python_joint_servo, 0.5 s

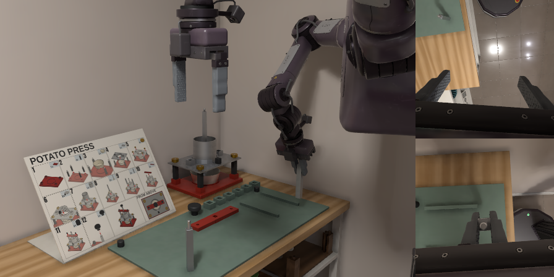R joints 94 58 -137 124 -79 -22 92, 244 -362 148, -19 -40 -90, -91 41 2, 15. L joints 167 51 -143 123 -82 41 -165, 377 278 483, 0 0 -100, -78 62 0, 110. Torso joints 926. Base. Camera 144 993 615, 28 -92 -26, -96 -29 -1
right.servo_j([1.642, 1.014, -2.393, 2.171, -1.377, -0.379, 1.605])
right.gripper.move(0.015)
left.servo_j([2.914, 0.890, -2.502, 2.146, -1.425, 0.720, -2.880])
left.gripper.move(0.110)
torso.move(0.926)
base.move(0.000, 0.000, 0.000)

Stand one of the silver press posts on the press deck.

right.servo_j([1.830, 1.012, -2.299, 2.154, -1.422, -0.305, 1.150])
right.gripper.move(0.000)
left.servo_j([2.909, 0.893, -2.504, 2.151, -1.419, 0.712, -2.875])
torso.move(0.929)
